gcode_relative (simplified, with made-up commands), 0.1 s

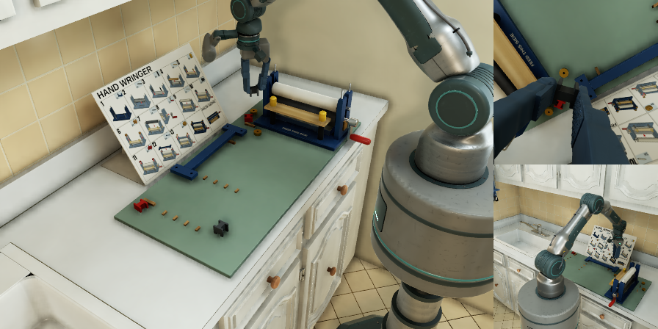R 571 -309 198, 0 1 -100, 92 39 0, 26. Base. Camera 289 936 852, 19 -78 -60, -98 -22 -2

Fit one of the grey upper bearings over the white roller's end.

G91 G1 X-3.1 Y-21.8 Z9.5 A-0.2 B-0.1 C-6.8 S15.9
